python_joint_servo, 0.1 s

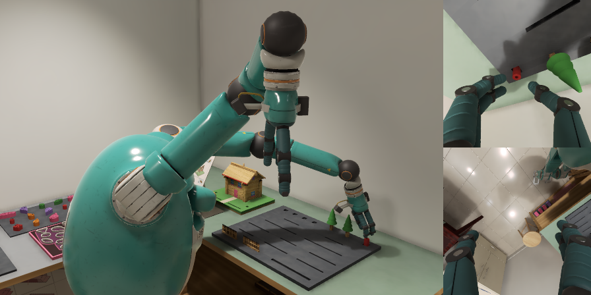R joints 143 16 84 86 49 115 3, 307 -437 525, 0 0 -100, 0 100 0, 126, tips 0 -75 146, 12 74 147, -12 74 147. L joints 92 36 -88 41 -91 60 126, 710 236 73, 33 6 -94, -15 99 1, 36, tips 0 27 146, 12 -26 147, -12 -26 146. Torso joints 473. Base. Camera 200 -1184 789, 1 96 -28, 100 -1 0
right.servo_j([2.494, 0.278, 1.467, 1.498, 0.849, 2.006, 0.061])
right.gripper.move(0.126)
right.move_thumb(0.000, -0.075, 0.146)
right.move_index(0.012, 0.074, 0.147)
right.move_middle(-0.012, 0.074, 0.147)
left.servo_j([1.598, 0.630, -1.538, 0.717, -1.589, 1.050, 2.193])
left.gripper.move(0.036)
left.move_thumb(0.000, 0.027, 0.146)
left.move_index(0.012, -0.026, 0.147)
left.move_middle(-0.012, -0.026, 0.146)
torso.move(0.473)
base.move(0.000, 0.000, 0.000)

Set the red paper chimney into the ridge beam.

left.servo_j([1.577, 0.606, -1.538, 0.678, -1.592, 1.025, 2.176])
left.move_thumb(0.000, 0.028, 0.145)
left.move_index(0.012, -0.026, 0.146)
